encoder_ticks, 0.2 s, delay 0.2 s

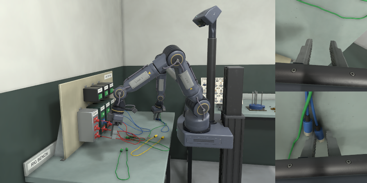R joints -5 45 -46 124 -26 -9 53, 370 -414 15, 22 -28 -93, 78 63 0, 20. L joints 27 25 5 94 -30 44 19, 488 426 164, 20 9 -98, -42 91 0, 34. Torso joints 517. Base. Camera 137 1500 574, 20 -97 -16, -98 -20 -2
1986,2557,1519,3459,1750,1945,2648,20,2353,2327,2108,3118,1710,2552,2261,34,517,0,0,2048

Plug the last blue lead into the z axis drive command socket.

1987,2557,1521,3459,1749,1946,2648,0,2353,2327,2108,3118,1710,2552,2261,34,517,0,0,2048
